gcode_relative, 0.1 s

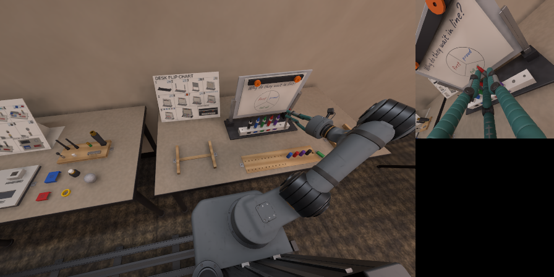R 525 -405 179, 93 23 -30, 22 -97 -9, 18. Base. Camera 13 156 734, 60 -11 -79, -17 -98 0

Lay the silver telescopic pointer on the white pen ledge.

G91 G1 X7.2 Y-4.0 Z-2.2 A0.6 B-4.0 C0.6 S0.2
